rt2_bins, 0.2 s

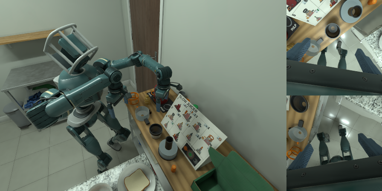R 408 -88 404, 0 0 -100, 0 -100 0, 110. L 578 94 355, 0 0 -100, 0 -100 0, 110. Base. Camera 782 -488 939, -38 66 -65, 88 47 -4

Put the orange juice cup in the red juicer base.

0 128 128 128 128 128 128 0 128 128 128 128 128 128 0 165 109 135
